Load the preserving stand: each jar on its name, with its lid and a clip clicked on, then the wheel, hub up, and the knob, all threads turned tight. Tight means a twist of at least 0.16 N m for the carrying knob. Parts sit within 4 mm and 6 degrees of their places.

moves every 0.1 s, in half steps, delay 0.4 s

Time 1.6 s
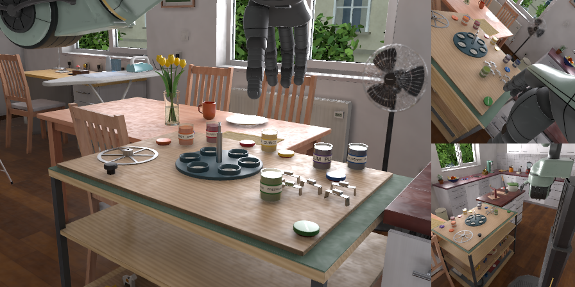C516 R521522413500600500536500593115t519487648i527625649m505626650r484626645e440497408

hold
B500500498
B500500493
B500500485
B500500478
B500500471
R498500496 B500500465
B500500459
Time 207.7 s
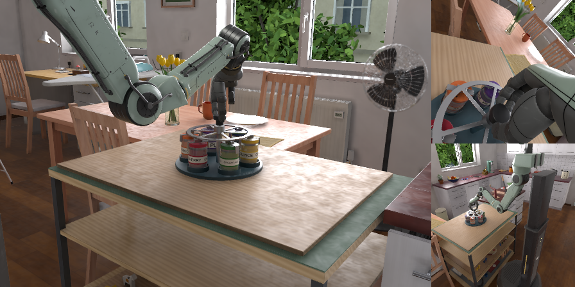C516 R505570576500600499497501600030t517531648i531581649m508580648r487549573e455545493

R498500504500574500500t505515497i499493498m500496499
R498500504500574498500t505513497r500501498
R498498504500576498500t505513498i499494499m500497500r499501499
R498500504500576498500t505512498i499494499m500497499
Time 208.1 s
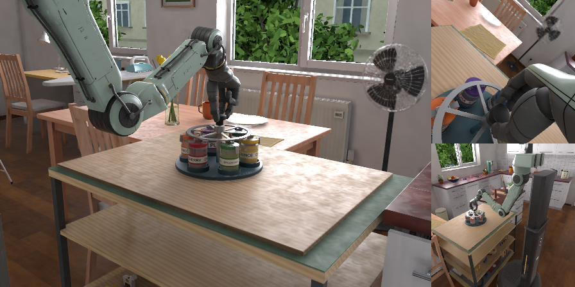C516 R504570576500600500553500585031t518531648i530581650m508580649r487550570e444551489

R498500504500578500500t504513498
R498500504500580500500t504512498
R500500506498582500500t504510498i499494499m500497499
R500500506498582500500t504509498i499495499m500498499
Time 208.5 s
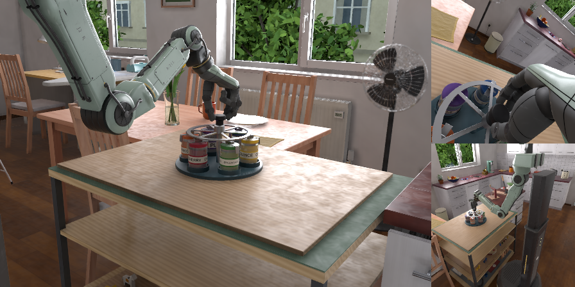C516 R504570576500600500590500543031t519530648i531582650m508580649r486551568e439551492

R500500504498566498500t502504499i500498499m500499499
R502500504498538498500t501500500i500499500m500499500
R502498504500498500500t500499500i500501500m500500501
R502498502500454500500m500501500
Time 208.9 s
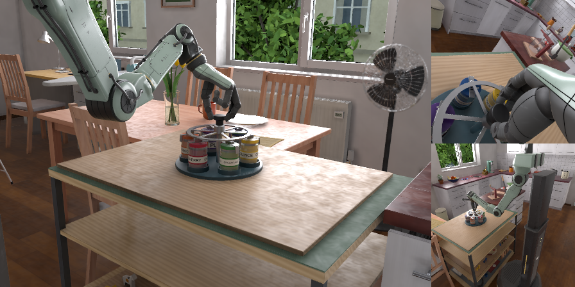C516 R504570576499600500599501483032t519530649i530582650m508581649r486551567e439546503

R500500502500428500500t501499500i500501500
R500500500500422500500t500499500i500502500m500501499
R500500500502422500500t500496500i500504500m500504500
R500500500502422500500t500496500i500503500m500504500
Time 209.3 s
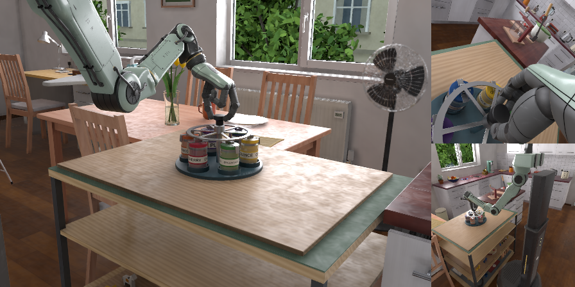C516 R504570577500600500595500470034t518529649i530583650m507582650r486551567e440542510

R500500498502424500500r500499501
R500500498502426500500t500499500r500498506
R500500498500428500500r501497508
R502500500500428502500m501500501r501498508
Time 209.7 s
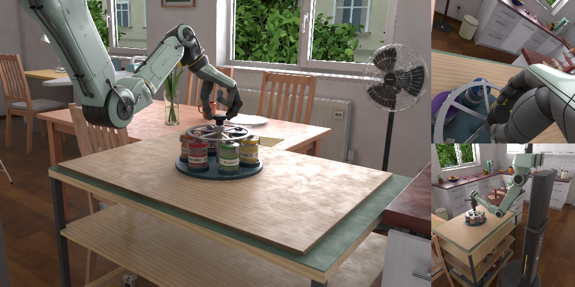C516 R504570577500600499596500529040t519527649i530586650m508585649r486551567e438549498

R502500500502428502500t501500500r501499506
R502500500502426502500r500500504
R500502500500424502500
R500500498500424502500
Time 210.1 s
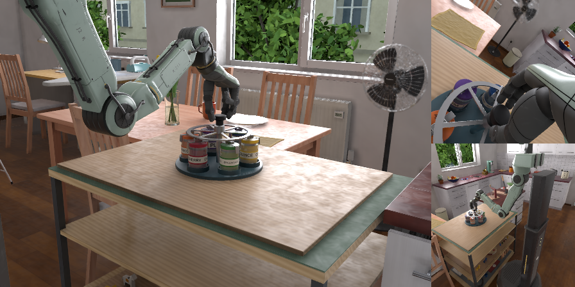C516 R504570577501600499564500576043t519525649i530587650m508587649r486549574e441551490

R502500498500422502500m500501500r500500501
R502500500500420502500
R500500500500420502500t500501500i500498500m500498500
R500500498498420502500t500505500i500495500m500494500
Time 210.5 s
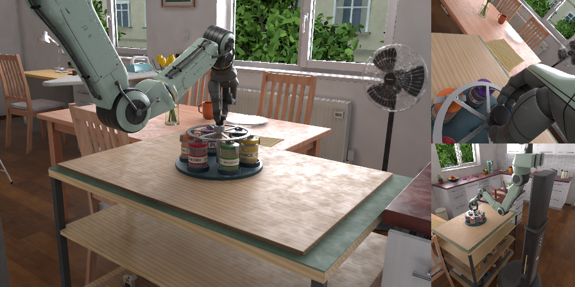C516 R504570577501600500512500599043t520525649i530587650m509587650r487548579e449549490

R500500500498422502500
R500498500500446502500t500505500i500496500
R500498500500474502500t500502500i500499500
R500498500498490500500t500509498i500496499m499496498r500500498
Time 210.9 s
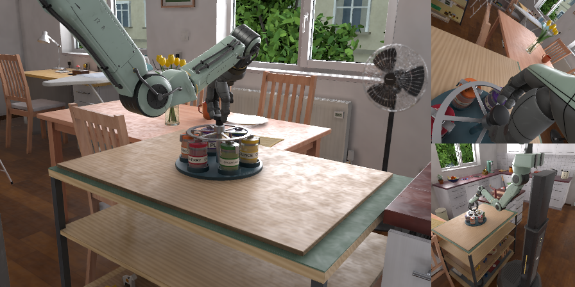C516 R504570577501600500452500588042t520525649i530586650m509586650r487548580e461541497

Rt500518496i499492498m499492497r500500496
Rt501522494i499490497m499491496
Rt501519495m500492497r500500496
R498498500500504500500i499490498m500491498r500500497
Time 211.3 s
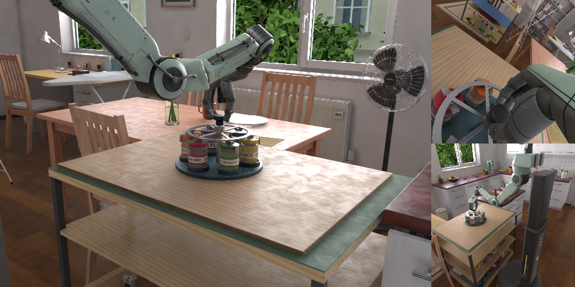C516 R504570577500600500425500567035t521528649i530582650m509582650r487548580e468532504

R498498502500532500500t500518496i499491498m500492498r500500497
R500500502500562500500t500517496r500501497
R500500500500578500500t500515497i499494499m500494498r500501497
R500500500502582500500t500511498i499496499m500496499r500501497
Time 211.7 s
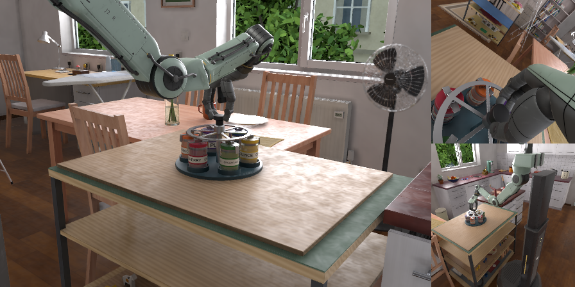C516 R504570577500600500425500566031t521530648i531581649m508580649r487548575e469532504

R500500500502580498500t500508498i499497499m500497499r500501497
R500500500500580498500t501506499i500498500m500498500
R500500500500578500500t501505499m500498499r500502499
R498500502500576500500r500501501
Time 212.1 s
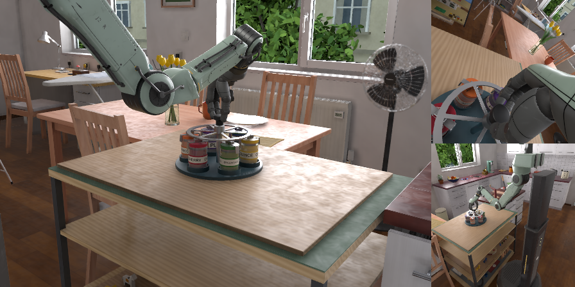C516 R504570577500600499464500593031t519529649i531580650m508580650r487549571e462540498

R498500502500574500500t501504499i499498499m500498499r500500502
R500500500500574498500m500499500r500499503
R500500500498574498500t502503500i499500500r500499503
R498500500498572500500t502507499i500498499m500497499
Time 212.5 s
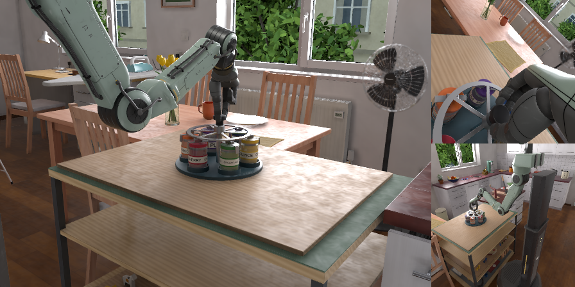C516 R504570577500600500524500597033t519529649i531581650m508581650r487551569e449548490

R498500500500572500500t502511498i499495499m500495498
R500500502498576500500t502513497i499493498m500493497r500501498
R500500502498578500500t502511498i499494499m500494498r500501497
R498500502498578500500
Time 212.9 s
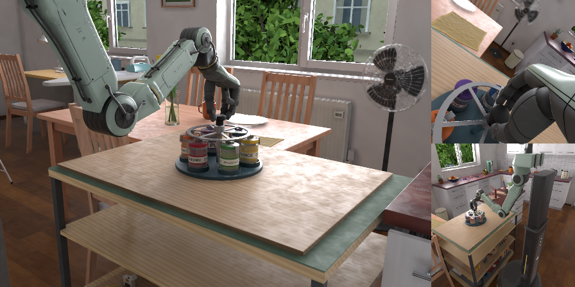C516 R504570577500600500573500568034t519528649i530581650m508581650r487550572e441551490

R500500502498578500500r500501497
R500500502498580500500
R498500500498570500500t501506499i500497499m500497499r500500499
R500500500498544502500t500501500i500499500m500499500r500499501
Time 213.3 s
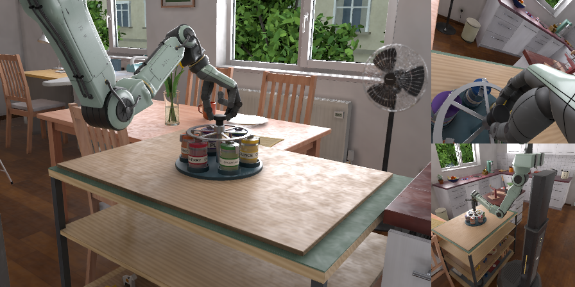C516 R504570577500600501599500517032t520530648i530581650m508581650r487551570e438549497

R500500502498506502500t500499500i500501500m500501500r500499502
R498500500498462502500m500501500
R498500500498432502500i500502500m500501500
R498502500498420500500t500499500m500501500
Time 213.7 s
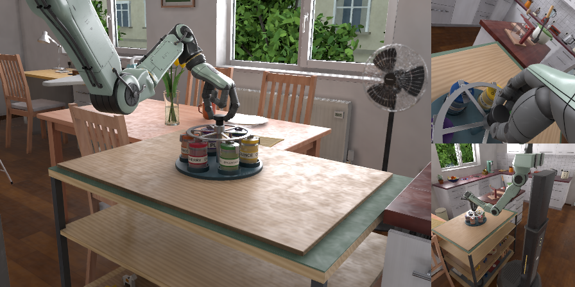C516 R504570577501600501593499463032t519529649i531581650m508581650r487551568e440543509

R500502500500420500500t500496500i500504500m500504500
R500502498502422500500m500505500
R500500498502424500500i500504500r500500501
R500500498500426502500t500499500r500499505
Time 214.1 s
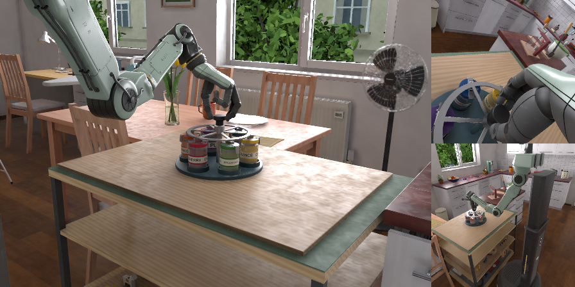C516 R504570577500600500600500495035t519528649i531583650m508583650r487551570e439545505

R500502500500426502500r500499506
R502502500502426500500r500499506
R502500500502428502500r500499505
R500500500500428502500m500499500
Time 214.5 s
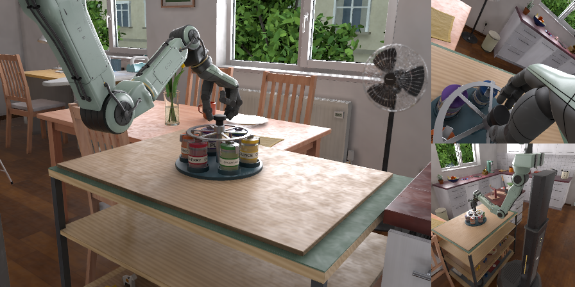C516 R504570577501600500585500553043t519524649i531587650m508588650r487551570e439551493

R500500498500424502500r500499502
R500502498500422502500r500500501
R502500500500422502500
R502500500500420502500
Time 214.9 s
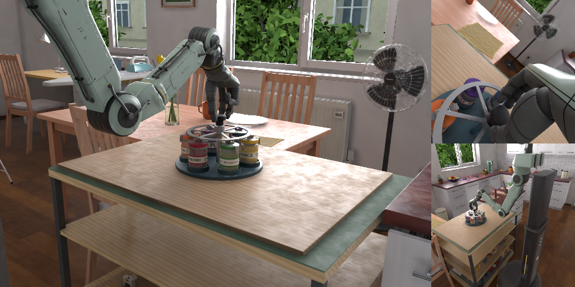C516 R504570577501600500543500590044t519524649i531587650m508588650r487549578e444551489

R500500500500420502500t500501500i500499500m500499500
R500500500498420502500t500504500i500495500m500495500
R500498500498420502500t500505500m500494500
R500498498500440502500t500505500i500495500
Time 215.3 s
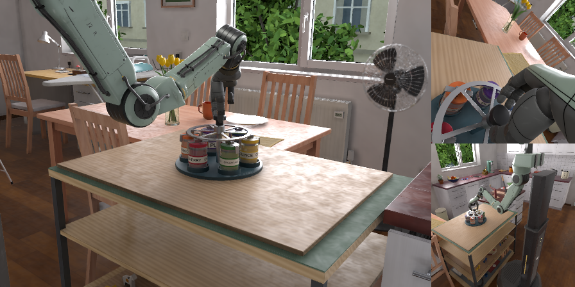C516 R504570577501600500484500599044t519524649i531587650m508587650r487549579e454546492

R500498500500470502500t500501500i500499500m500499500
R498500500498512502500t500507498i500497499m500497498r500500499
R498500500498554502500t501516496i499493498m500493497r500500496
R498500498500576500500t502522494i499490497m499491496
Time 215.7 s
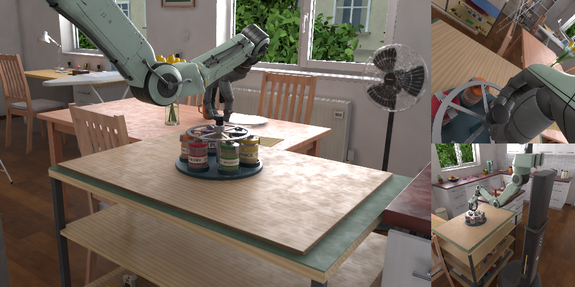C516 R504570577501600501431500573036t519527649i531583650m508582650r487549579e466535501

R498498498500582500500t504523494i499490497m499491497r500500496
R498498500500582500500t504521495r500500497
R498498502500582498500t504522495i498489498m500490497r500500497
R496498502500580498500t504521495m500491497r500500497
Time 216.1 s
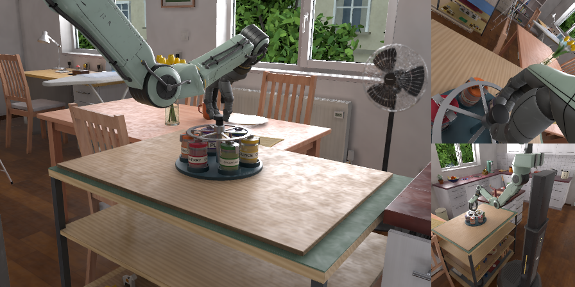C516 R504570577500600499447500585032t518530648i531581650m508580649r487549577e465536500

R496498500502578498500t504520495i499491498m500492498r500501497
R498500502502576500500t504515496i499493498m500494498r500501497
R498500502500576500500t504511498i499495499m500496499r500501497
R498500502498574498500t504507499i499497499m500498499r500501497
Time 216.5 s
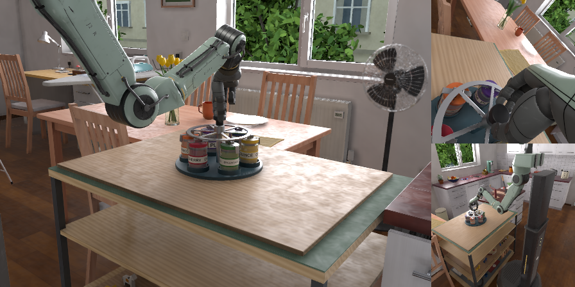C516 R504570577500600499506501600030t518530648i531581650m508579649r487549573e453546492

R498500502500574498500t503505499i500498499
R498500502500574498500m500499500r500501499
R498498502500576500500t503506499r500501501
R498498504500578500500t503510498i499494499m500496499
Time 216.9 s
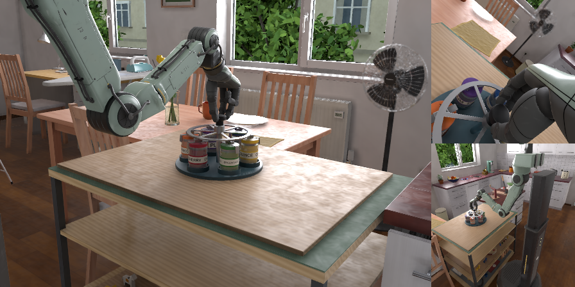C516 R504570576499600500560500580031t518530648i530581650m508580649r487550569e443551489

R498500504498580498500t504516496i499491498m500492497
R498498504498580498500t504518496r500500499
R500498504500582500500i499491498m500492497
R500498504500576500500t503511498i499494499m500494499
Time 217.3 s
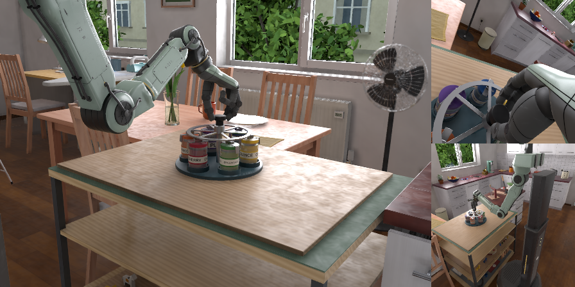C516 R504570576499600500594500535032t518529648i531582649m508581650r487551568e439550494

R500498504498550500500t501503500i500498500m500498500r500500501
R500498504498524500500t500499500i500501500m500501500
hold
R500500502500502500500t501499500i500501500
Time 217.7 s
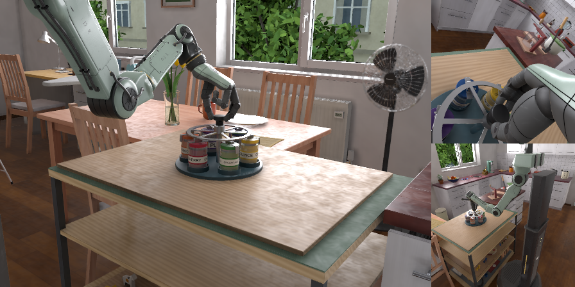C516 R504570576500600501597500475031t518530648i531581650m508580649r487551568e439545505

Ri500501500m500501500
Rt501497500i500504500m500503500
Rt501496500m500504500
R500500500500494500500t500497500
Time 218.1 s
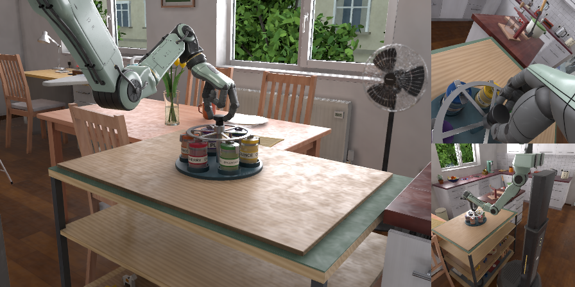C516 R504570577500600500591500459034t518529648i531583650m508582650r487551569e441541511

R500500500500466500500t500499500m500502500r500499503
R500500500500436500500r500498506
R500498498500422500500t501500500m500501500r500499506
R500498496502420500500r500499506
R500500498502422500500i499501500r500499505
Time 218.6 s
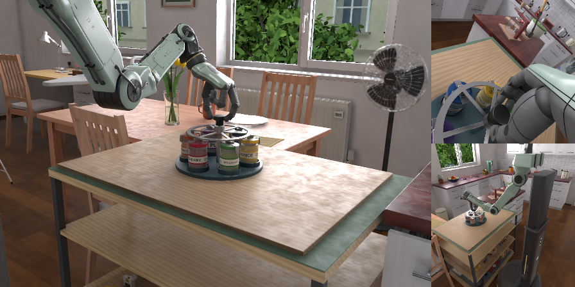C516 R504570577500600500592500460042t519525648i531586650m508586650r487551569e441541511

R502500500502424500500
R502500500502424500500
R500500500502426500500r500500501
R500500498500428500500
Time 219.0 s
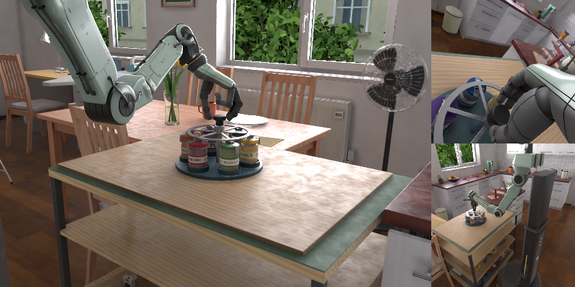C516 R504570577500600499599500514042t519525648i531587650m508587650r487550576e438548499

R502500498500428500500
R502500500502426502500
R502500500502424502500
R500500500500424502500
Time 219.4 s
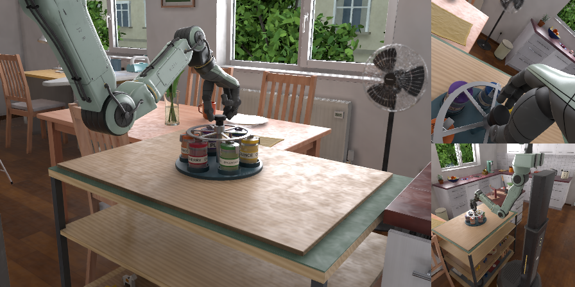C516 R504570577500600499575500566043t519525648i530587650m508587650r487549579e440551491

R500498500500422502500
R502498500500420502500
R502500498500420502500
R502500498500420502500t500503500i500497500m500497500
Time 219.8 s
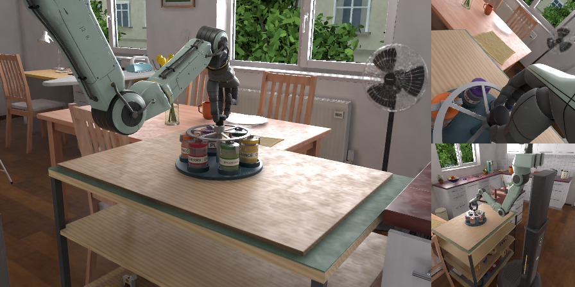C516 R504570577501600500527500596043t519525648i530587650m508587650r487549580e447549490

R500498500500420502500t500504500i500495500m500495500
R500498500500432502500
R500498500500460502500t500504500i500496500m500497500
R498498500500498500500i500499499m500499499
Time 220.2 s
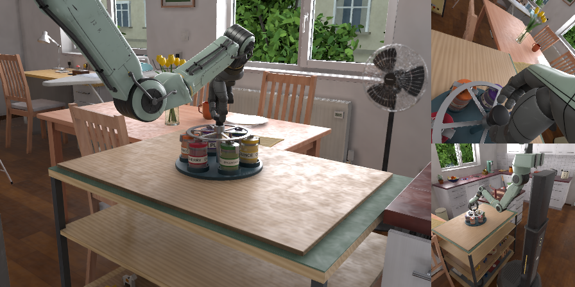C516 R504570577501600500467501594043t519525648i530587650m508587650r487549580e459542496

R498500500500542500500t501513497i500495498m500495498r500500497
R500500500500572500500t502522494i499491497m500491496r500500496
R498500500500580500500t503524493i499490498m500491497
R498500500500582500500t503524494i499489498m500490497r500500497
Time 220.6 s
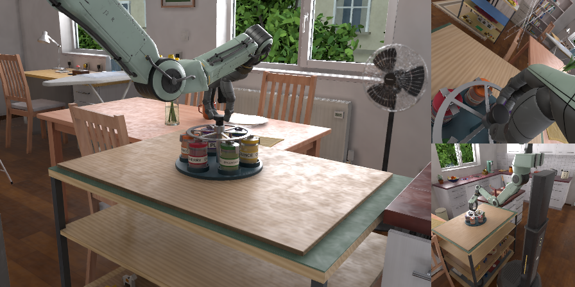C516 R504570577500600500427500568035t520528648i530583650m508582650r487549580e468532503

R498498502500582500500t504523494r500500497
R498498502500580500500m499489497r500500497
R498500502500580498500t505521495i498491498m499491497r500500497
R498500502500578498500t504515496i499494498m499494498r500501497
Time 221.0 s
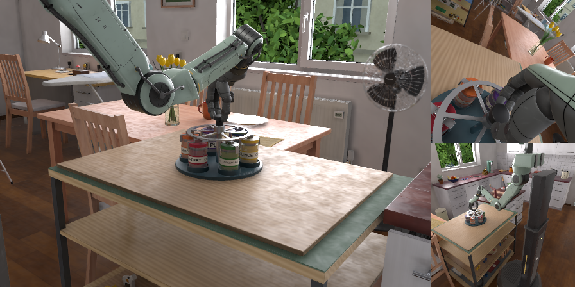C516 R504570577500600500463500593031t518531648i531581649m508580649r487549576e460541496

R498500502500574500500t504513497i499495499m500496499r500501497
R498500502500574500500t504511498i499496499m500497499r500501497
R498500502500574498500t504511498r500501497
R498500502500574498500m500496499
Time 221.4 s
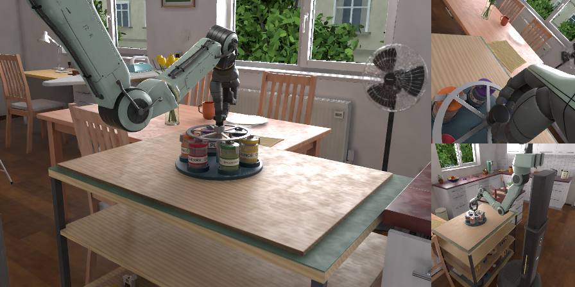C516 R504570576500600500524500597030t518530648i531580649m508580649r487549573e448549490

R498500504498576498500t504512498r500502499
R498500504498578500500t504513497i499494499m500495498
R500500504500578500500
R500500504500580498500
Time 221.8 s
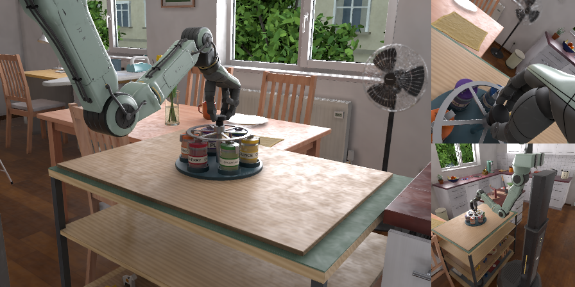C516 R504570576499600500572500569032t519530648i530581649m508580649r487550569e441551490

R500500504498582498500
R500498504498580500500t503511498i500495499m500496499
R500498504498558500500t501504499i500498499m500498499
R500498504500528500500t500499500i499500500m500499500
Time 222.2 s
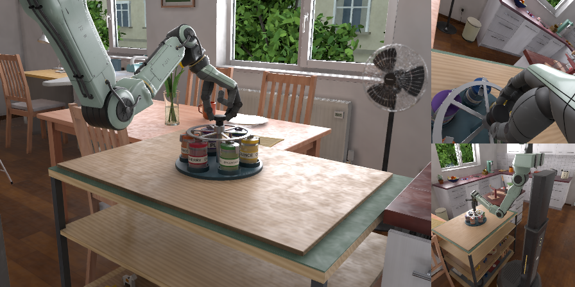C516 R504570576499600500598500517031t519530648i530581650m508580649r487552568e438549498

R500498502500484500500i500501500m500501500
R500500502500444500500t501499500i500501500
R500500500500424500500t500499500i500501500m500501500
R500500500500420500500t500497500i500502500m500502500
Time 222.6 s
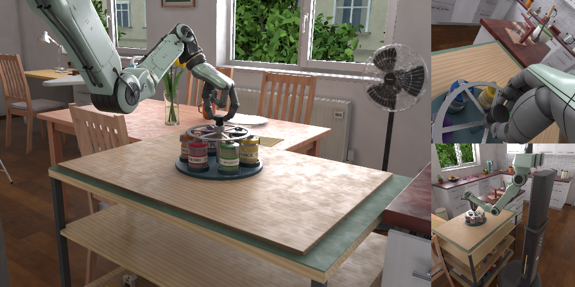C516 R504570576500600500593500464032t518530648i530581650m508581649r487552568e440542510

R500500500500422500500t500497500i500503500m500503499
R500500500502424500500m500503499
R500500500502424500500m500502500r500499502
R500500498502426500500i500501500m500502501r500498506
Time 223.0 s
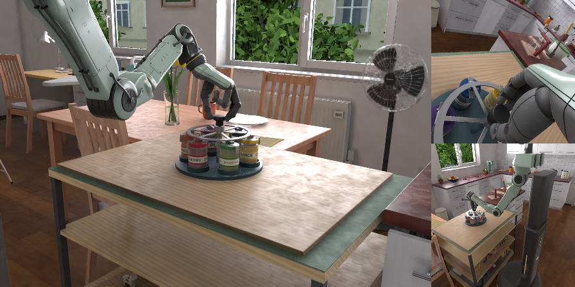C516 R504570577500600499600500496035t519528648i530583650m507582649r487552568e439546503

R500500498500428502500i500501500r500497508
R502500498500428502500r500498508
R502502500502428502500m501501500r500499506
R502500500502426502500
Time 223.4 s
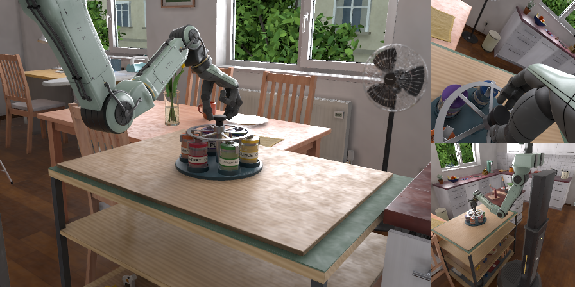C516 R504570577501600499585500553041t519526648i530586650m507586649r487552568e439551493

R502500498500424500500r500500502
R500500498500422502500
R500502500500420502500
R502500500500420502500
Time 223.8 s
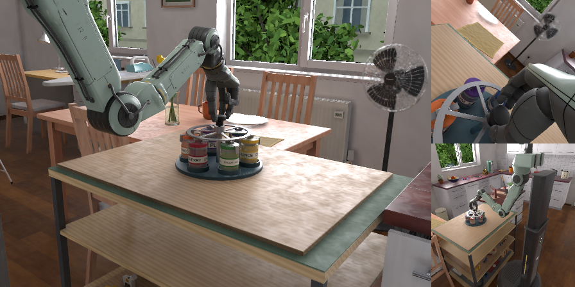C516 R504570577500600500543500590042t519525648i530587650m508587649r487549577e445550489

R502500500498420502500t501502500i500499500m500498500
R500500500498420502500t501504500i500496500m500496500
R500498498498428502500
R500498498500454502500t500499500i501496500m500496500
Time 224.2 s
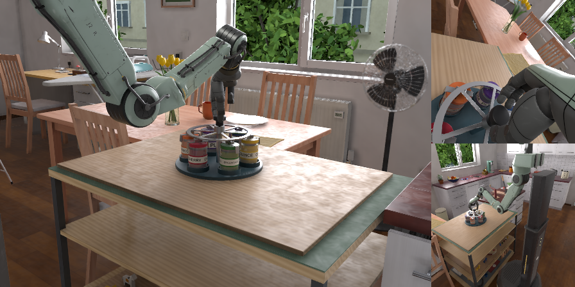C516 R504570577501600500484500599042t519525648i530587650m508588649r487549579e455545493

R498498500500480500500t500502500i501500500m499500500
Rt500511498i500497499m499496499r500500498
Rt501522495i499491498m499491497r500500496
R500500500t502525493i498489497m500489496
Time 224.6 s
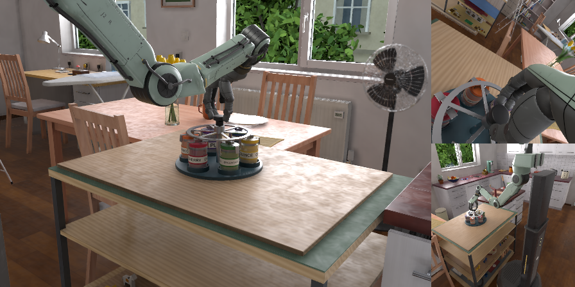C516 R504570577500600500431500573037t520528648i530584650m508584649r487549579e467534502

Rt503525493i499489498m500490497r500500496
R498500502500510500500r500500497
R498500502500540500500r500500497
R498500502500568500500t502522494i498491498m500492497r500501497
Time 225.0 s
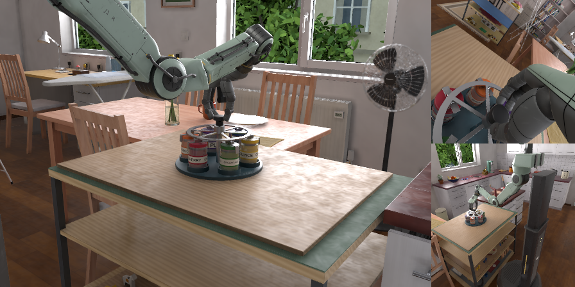C516 R504570576501600500425500566032t519530648i531581649m508581649r487549578e468532504

R498500502500580500500t502519495i498493498m500494498r500501497
R498502502500582500500t502516497i499495499m500495499r500501497
R500502502500582500500t502513497i499496499m500496499r500501497
R500500502500582500500t502511498m500497499
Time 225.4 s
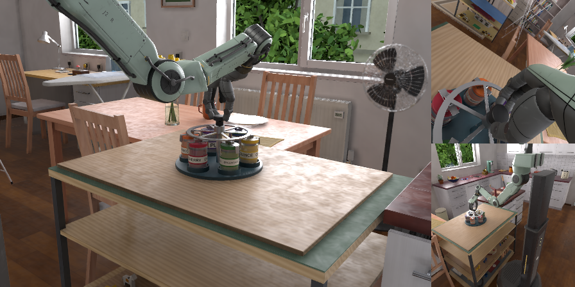C516 R504570577500600500435500576030t519531648i531580649m508580649r487549573e466535501

R498502502500580498500t502510498i499497499m500498499r500501498
R498502502500578498500t502508498i500498499r499501499
R500500502500576498500m500498500
R500500502500576498500t502510498i500497499m500497499
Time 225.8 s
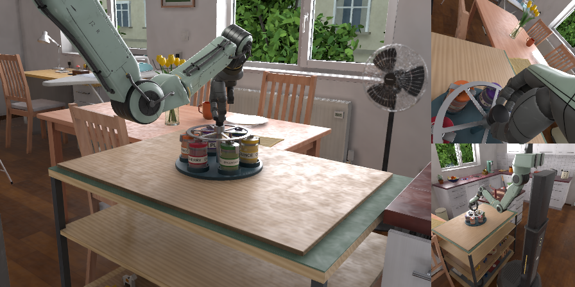C516 R504570576500600500490500600031t519530648i531580650m508580649r487550569e455545493

R500500502500574498500t503516497i499494499m500494499
R500500502500574498500t503521495i499491498m500492497
R500500502500576500500t503520495
R500500502500578500500t503519495
